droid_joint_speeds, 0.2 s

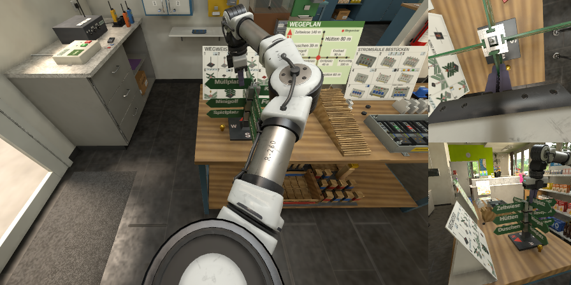R joints 34 110 -100 54 -80 97 108, 892 -125 1091, 1 -21 -98, -100 1 -1, 3. Torso joints 675. Base. Camera 247 -1 1463, 65 -1 -76, -2 -100 0

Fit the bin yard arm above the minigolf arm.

[0.05, -0.09, -0.04, 0.12, -0.04, -0.11, 0.07, 1.00, 0.000, 0.000, 0.000, 0.00]
